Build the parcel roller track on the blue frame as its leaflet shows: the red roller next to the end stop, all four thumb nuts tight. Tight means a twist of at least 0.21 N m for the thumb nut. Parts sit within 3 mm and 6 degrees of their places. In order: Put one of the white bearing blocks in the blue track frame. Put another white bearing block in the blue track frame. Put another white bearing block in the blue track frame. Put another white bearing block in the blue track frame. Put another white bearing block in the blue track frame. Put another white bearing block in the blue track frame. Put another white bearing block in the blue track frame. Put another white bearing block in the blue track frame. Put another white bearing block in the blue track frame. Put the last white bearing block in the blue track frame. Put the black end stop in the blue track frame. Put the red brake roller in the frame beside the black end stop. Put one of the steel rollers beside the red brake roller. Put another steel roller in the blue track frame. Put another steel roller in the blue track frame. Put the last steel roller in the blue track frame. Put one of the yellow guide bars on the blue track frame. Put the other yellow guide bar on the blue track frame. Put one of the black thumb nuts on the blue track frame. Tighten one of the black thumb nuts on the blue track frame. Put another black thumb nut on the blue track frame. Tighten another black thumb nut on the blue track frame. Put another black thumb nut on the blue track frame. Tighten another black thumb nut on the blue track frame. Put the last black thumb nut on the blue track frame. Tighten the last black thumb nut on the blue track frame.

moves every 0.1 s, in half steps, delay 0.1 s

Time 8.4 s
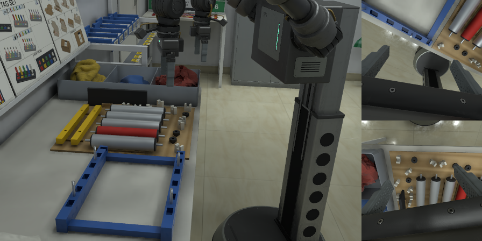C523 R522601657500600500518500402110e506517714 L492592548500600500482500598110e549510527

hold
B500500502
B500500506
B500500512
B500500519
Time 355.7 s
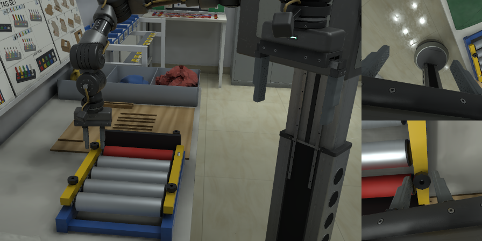C523 R435650547500600500401500485037e447543594 L543557402500600500432500573110e603475416

R500500500500384500500
R500500500500386500500
R500498502500408500500
R502500500500452500500
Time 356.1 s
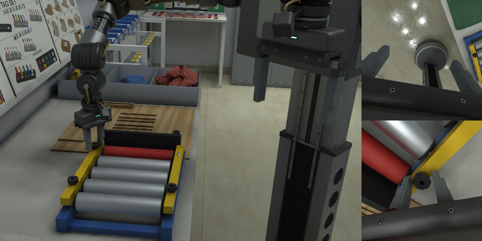C523 R435650547500600500446500416037e446538591 L543557402500600500432500573110e603475416

R500500500
R500500500500498500500
hold
hold
R500500500500502500463
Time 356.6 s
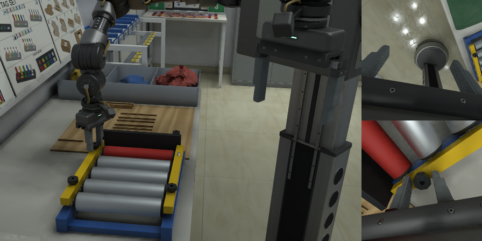C523 R435650547500600500452500412037e446538591 L543557402500600500432500573110e603475416

hold
hold
hold
R502500502500506500500
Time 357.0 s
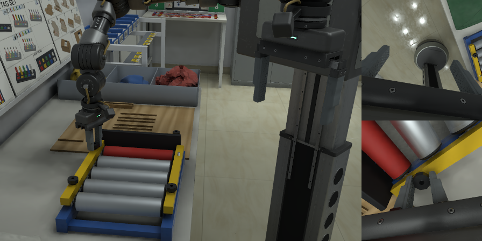C523 R435650547500600500451500413027e446538591 L543557402500600500432500573110e603475416

R502500502500542500500
R502500502500584500500
R502500502500610500500
R502500502500616500500
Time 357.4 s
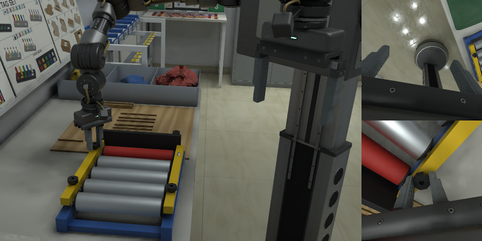C523 R435650547500600500418500443027e447540593 L543557402500600500432500573110e603475416

R502500502500616500500
R502498502500614500500e503512508
R502498502500616500500
R500498502500614500500
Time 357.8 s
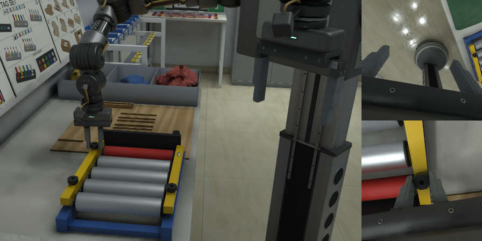C523 R435650547500600500400500509027e447543594 L543557402500600500432500573110e603475416

R500498502500614500500
R500498502500616500500
R500498502500616500500
R500498502500616500500
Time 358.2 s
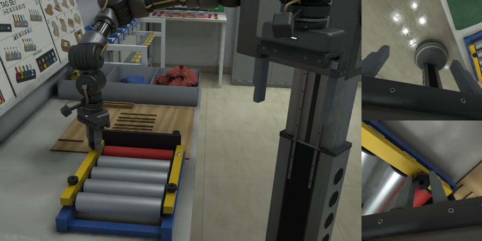C523 R435650547500600500436500577027e448546596 L543557402500600500432500573110e603475416

R500498502500614500500e503510506
R500498502500614500500
R500498502500616500500
R500498502500616500500
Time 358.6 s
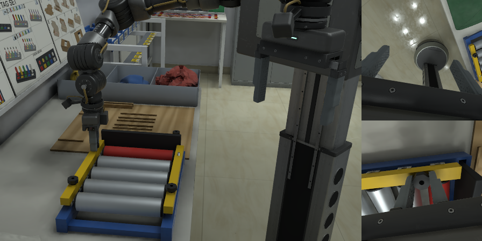C523 R435650547500600500509500600027e449549597 L543557402500600500432500573110e603475416

R500498502500616500500
R500498502500614500500
R500498502500614500500e503508504
R500498502500616502500
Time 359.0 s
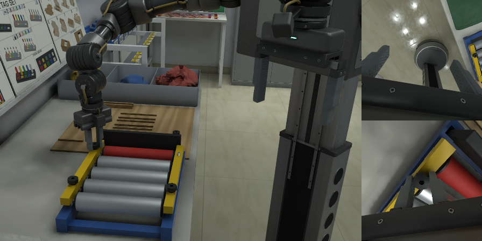C523 R435650547500600500583500556027e450553599 L543557402500600500432500573110e603475416

R500498502500614502500
R500498502500614500500
R500498502500616500500
R500498502500616500500
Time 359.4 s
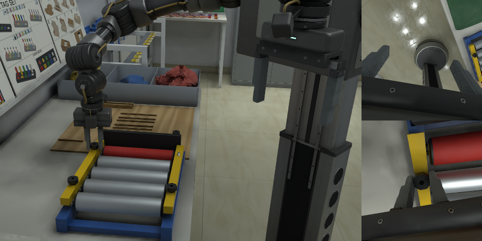C523 R435650547500600500600500491027e451555599 L543557402500600500432500573110e603475416

R500498502500614500500
R500498502500614500500e505510505
R500498502500616500500e500498500
R500498502500608500500
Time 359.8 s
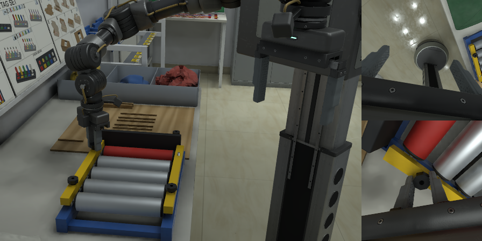C523 R435650547500600500564500423027e452558600 L543557402500600500432500573110e603475416

R500498502500572500500
hold
hold
hold
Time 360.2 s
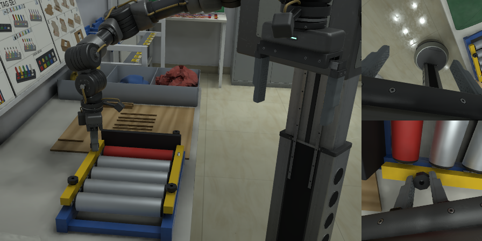C523 R435650547500600500527500404027e452558600 L543557402500600500432500573110e603475416

R502496502502500500510
hold
hold
hold
R500500498500476500500e496490499
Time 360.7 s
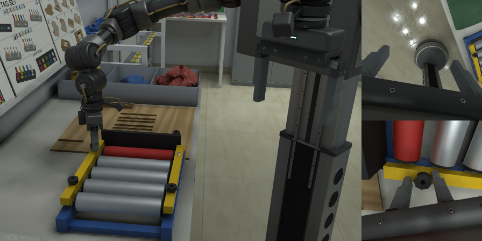C523 R435649547500600500527500404037e452558600 L543557402500600500432500573110e603475416

R500500498500434500500
R500500500498400500500
R500500502500386500500
R500500502500384500500
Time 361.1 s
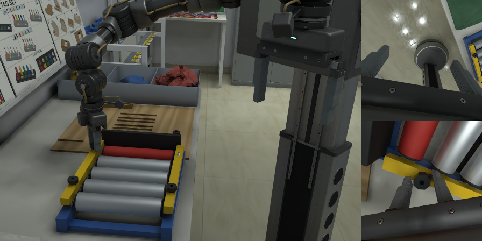C523 R435650547500600500560500420037e451556600 L543557402500600500432500573110e603475416

R500500500500384500500e493482493
R500500500500384500500
R500498500500386500500
R502498500500386500500
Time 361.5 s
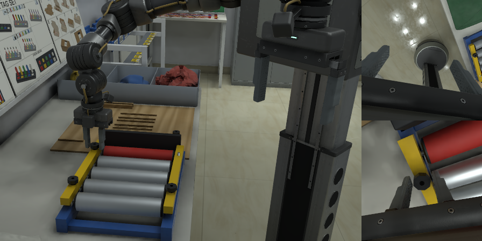C523 R435650547500600500599500487037e450553599 L543557402500600500432500573110e603475416

R500498500500386500500
R500500500500384500500
R500500500500384500500e495484493
R500500500500384500500
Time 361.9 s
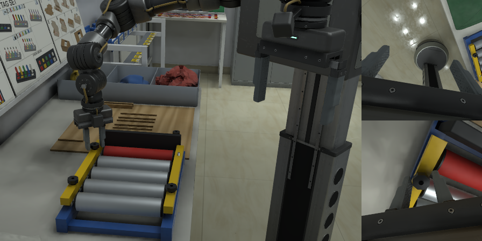C523 R435649547500600500573500568037e449550598 L543557402500600500432500573110e603475416

R500500500500386500500
R500500498500386500500e495482491
R502500500500384500500
R500498500500386500500
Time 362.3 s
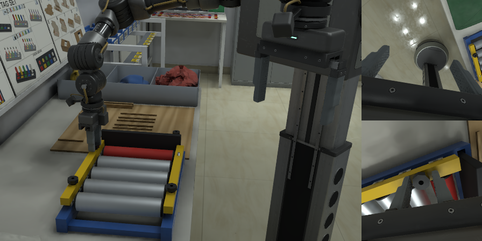C523 R435650547500600500504500600037e448547596 L543557402500600500432500573110e603475416

R500498500500386500500
R500500500500384500500
R500500500500384500500e497482492
R500500500500386500500
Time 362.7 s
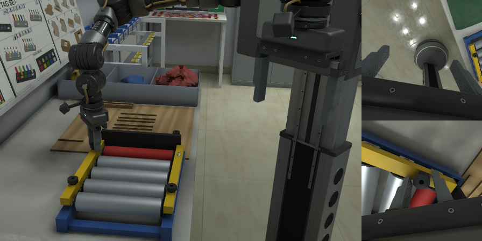C523 R435650547500600500439500579037e448545595 L543557402500600500432500573110e603475416

R500498500500384500500
R502500500500386500500e497482490
R500498500500386500500
R500500500500386500500
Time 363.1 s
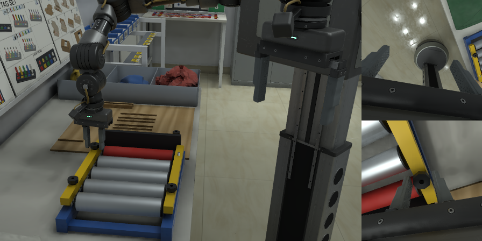C523 R435650547500600500401500514037e447541593 L543557402500600500432500573110e603475416

R500500500500386498500
R500500502500384498500e500492498
R500498500500386500500
R500500502500410500500
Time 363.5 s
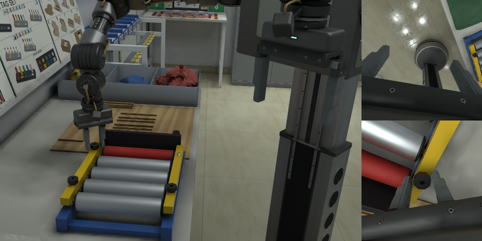C523 R435649547500600500420500439037e446539591 L543557402500600500432500573110e603475416

R500500500500450500500
R500500500
hold
hold
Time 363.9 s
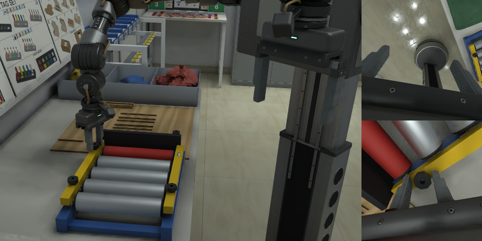C523 R435650547500600500451500413037e446538590 L543557402500600500432500573110e603475415

R500500500500500500463
hold
hold
hold
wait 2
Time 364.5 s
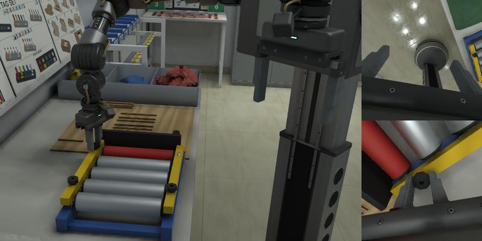C523 R435650547500600500452500413027e446538590 L543557402500600500432500573110e603475415

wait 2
R502498502500524500500
R502498502500566500500
R502498502500602500500
R502498502500616500500
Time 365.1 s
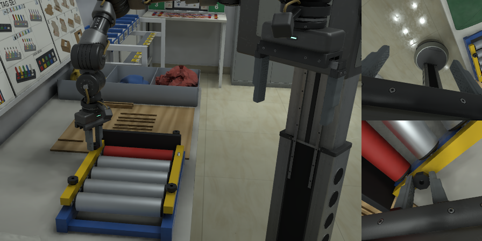C523 R435650547500600500437500423027e446538591 L543557402500600500432500573110e603475415

R502498502500618500500
R502498502500618500500
R502498502500620500500e501512508
R500498502500618500500
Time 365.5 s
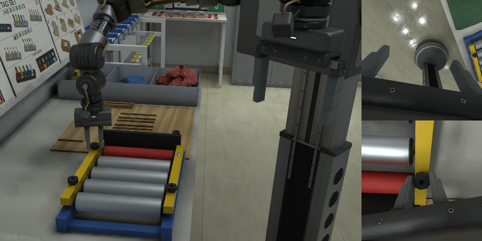C523 R435650547500600500400500502027e447543594 L543557402500600500432500573110e603475416

R500498502500616500500
R500498502500618500500
R500498502500618500500
R500498502500618500500
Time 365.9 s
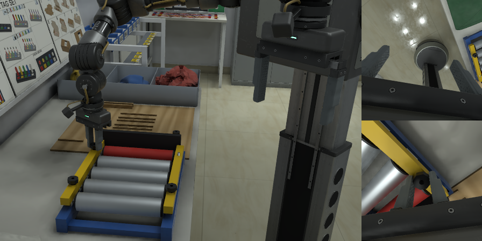C523 R435650547500600500425500566027e448545596 L543557402500600500432500573110e603475416

R500498502500618500500
R500498502500618500500
R500498502500620500500e503508504
R500498502500618500500
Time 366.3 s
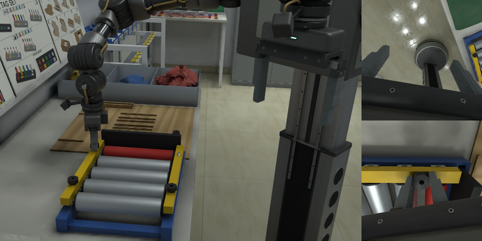C523 R435650547500600500496500600027e449549597 L543557402500600500432500573110e603475416

R500498502500620500500
R500498502500618500500
R500498502500618500500
R500498502500618500500
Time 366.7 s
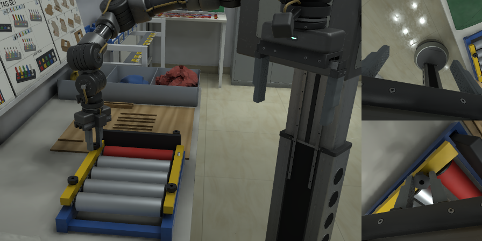C523 R435650547500600500569500572027e450552598 L543557402500600500432500573110e603475416

R500498502500620500500
R500498502500618500500
R500498502500616500500e502506502
R500498502500618500500
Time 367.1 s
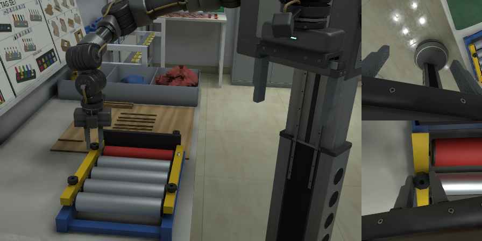C523 R435650547500600500600500501027e451555599 L543557402500600500432500573110e603475416

R500498502500618500500
R500496502500618500500
R500496502500596500500
R500496502500554500500
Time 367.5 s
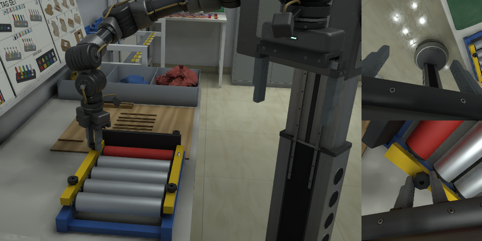C523 R435650547500600500570500429027e452557600 L543557402500600500432500573110e603475416

hold
hold
hold
R500496502500502500515
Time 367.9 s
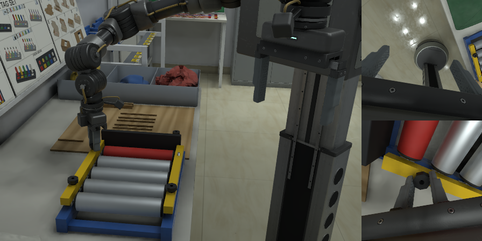C523 R435650547500600500552500415027e452558600 L543557402500600500432500573110e603475416

hold
hold
hold
R502486498e496488501
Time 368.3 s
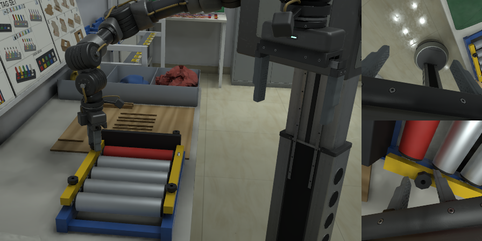C523 R435649547500600500552500414042e452558601 L543557402500600500432500573110e603475416

R502462498e488464502
R503448506500498500500e488454512
R508448515500494500500e490458518
R515464522500484500500
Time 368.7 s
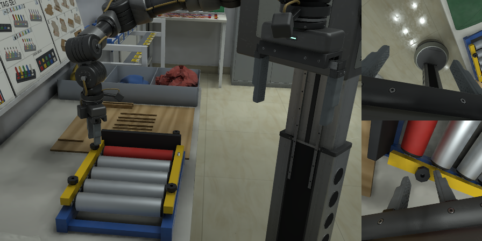C523 R435642548500600500552500415042e450553601 L543557402500600500432500573110e603475416

R516478524500472500500
R518492528502464500500
R519498532502460500500
R523504535500460498500
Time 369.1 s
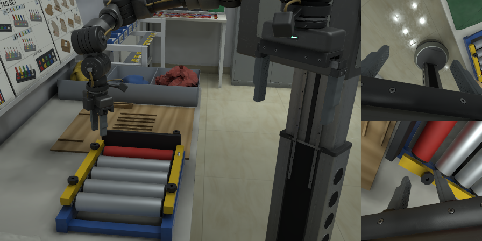C523 R439638553500600500570501429042e451548608 L543557402500600500432500573110e603475416

R523504537500460498500
R526504539500460500500
R526504539500458500500
R526506539500458500500
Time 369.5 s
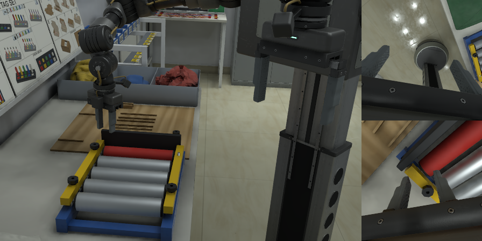C523 R443639560500600500585500448042e452548614 L543557402500600500432500573110e603475416

R523506537500460500500
R523504537500460500500
R526504539500460500500
R528504538500460500500
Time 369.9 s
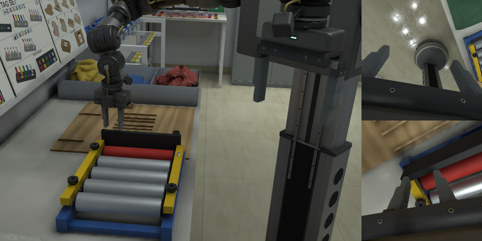C523 R448640568500600500597500477042e455546623 L543557402500600500432500573110e603475416

R530504538500460500500
R529504536500460500500
R532506538500460498500
R532506538500460498500
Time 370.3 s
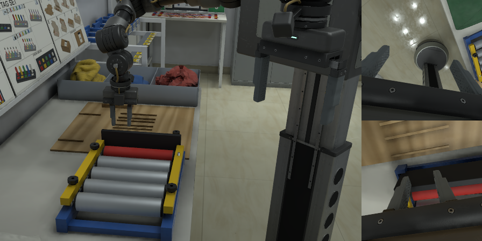C523 R454641576500600500600500505042e458545630 L543557402500600500432500573110e603475416

R534506540500460500500
R536504539500460500500
R538504539500458500500
R538504537500460500500
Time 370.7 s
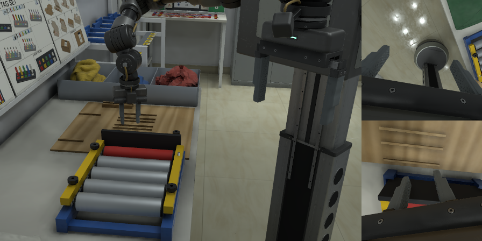C523 R460642583500600500596500529042e460543635 L543557402500600500432500573110e603475416

R540504539500460500500
R540504539500460500500
R542504538500460500500
R544504538500460500500
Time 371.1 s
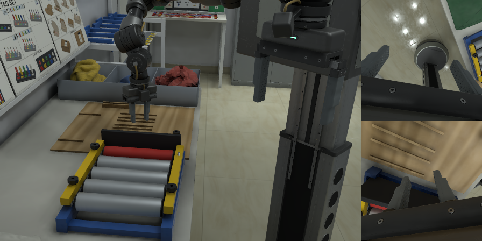C523 R469643591500600500582500557042e465540643 L543557402500600500432500573110e603475416

R546506538500460500500
R546506540500460500500
R546504538500460500500
R548504538500458498500
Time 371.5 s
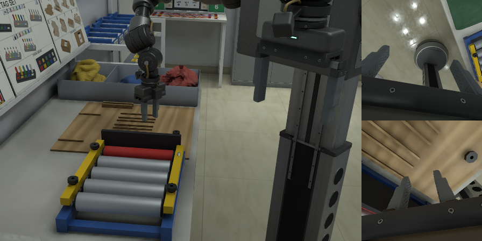C523 R477644598500600500566500575042e468538647 L543557402500600500432500573110e603475416

R546506538500458500500
R543508534500460500500
R539508533500460500500
R536510529500460500500
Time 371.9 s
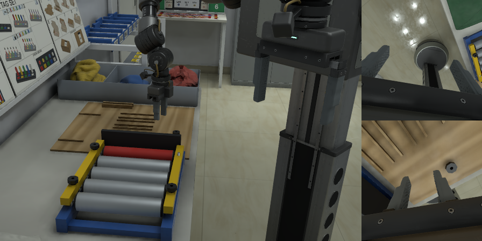C523 R485646605500600500542500591042e471535651 L543557402500600500432500573110e603475416

R535512529500460500500
R534514525500460500500
R530514524500458500500
R534526525500466498500
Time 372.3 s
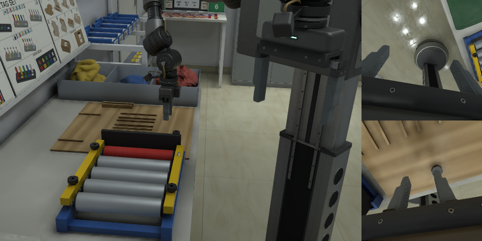C523 R492648610500600500516500599042e473534653 L543557402500600500432500573110e603475416

R541544533500480498500
R541554533500492500500
R525550523
R511538508
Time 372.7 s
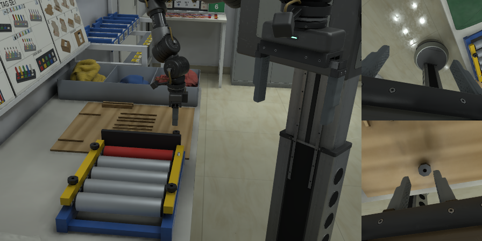C523 R499657616500600501503499600042e474538653 L543557402500600500432500573110e603475416

R502520502
hold
hold
hold
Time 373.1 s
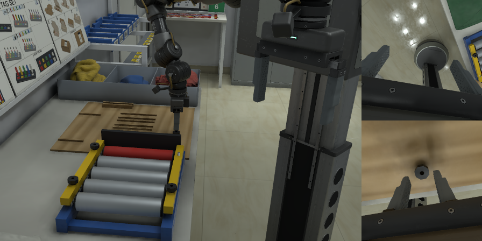C523 R500660617500600500503500600042e473542652 L543557402500600500432500573110e603475416

hold
hold
R500520500e490514487
R500538500e489530481
R500546498
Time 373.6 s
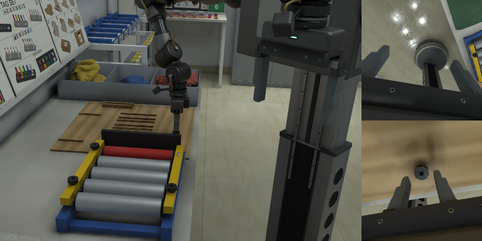C523 R500664617500600500503500600042e472544650 L543557402500600500432500573110e603475416

R502540502
R500524500
hold
hold
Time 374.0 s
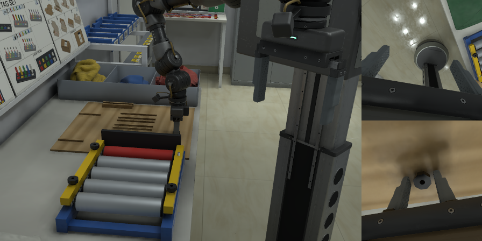C523 R500669617500600500503500600042e472549648 L543557402500600500432500573110e603475416

hold
R500500500500500500460
R500500500500500500460
R500500502500500500460
R500500500500500500468
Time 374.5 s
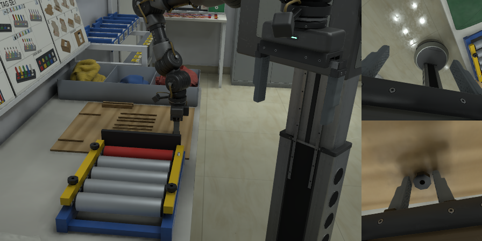C523 R500669617500600500503500600032e472549648 L543557402500600500432500573110e603475416

hold
R500500500
R500486500
R500462498
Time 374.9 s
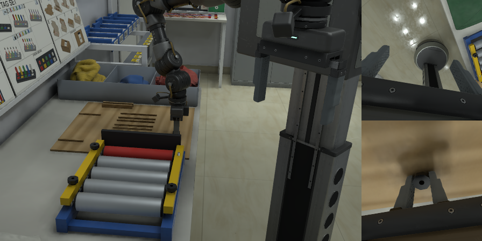C523 R500669617500600500503500600027e472549648 L543557402500600500432500573110e603475416

R497432492
R493410481
R490408471500494500500
R485424466500484500500
